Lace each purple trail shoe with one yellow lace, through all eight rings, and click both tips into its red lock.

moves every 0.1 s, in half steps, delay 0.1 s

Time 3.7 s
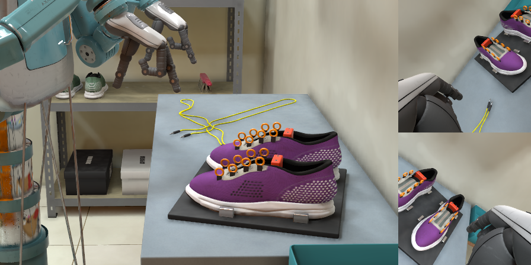C518 R480572556500600500597500474072t515488623i516605624m506544574e405554519 L488579656500600500403500526072t515512623i516394624m506456574e436582705

hold
hold
R500502500 L500502500
R500512500e501516504 L500510500e499512496
R500526500e502538508 L500526500e498530492
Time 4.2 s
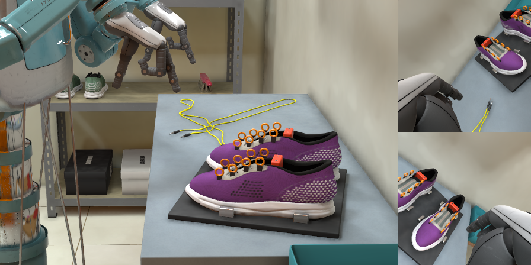C518 R480572556500600500597500475072t515488623i516605624m506544574e405554519 L488580656500600500403500526072t515512623i516394624m506456574e435582706

R500542500e504554507 L500542500e496544491
R502552500e502560508 L502554500e492550494
R500558500e500562506 L502562500500500502500e491550498
R500552500e503558505 L502558500501500504500e498548499
R502546500e505554503 L504556499501500504500e502546500
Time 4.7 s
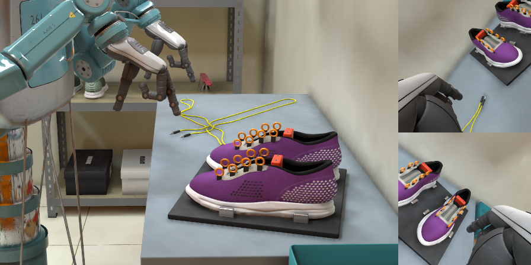C518 R480586556500600500597500475072t515488623i516605624m506544574e405570521 L488594657499600500403498525072t515512623i516394624m506456574e433595704

R500542500500500502500e507550502 L503552497501500504500e504546499
R500542500e507550502 L502554500501500504500e502544500
R500540500500500500500e507550502 L502550500e502544500
R500542500e505552503 L502552500501500504500e502546500
R498538500e507552502 L502550500501500504500e505544497
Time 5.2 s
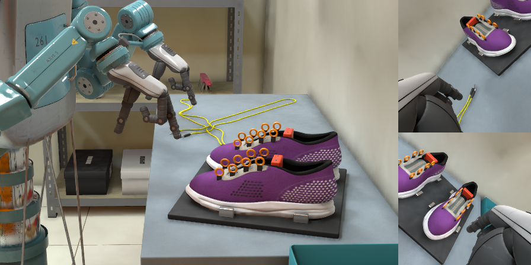C518 R480596556499600500597501474072t515488623i516605624m506544574e407581521 L488607656496600501403496525072t515512623i516394624m506456574e433605704

R498528500e513550503 L502540500e513544493
Re511534503 L502520500e513528493
hold
hold
hold
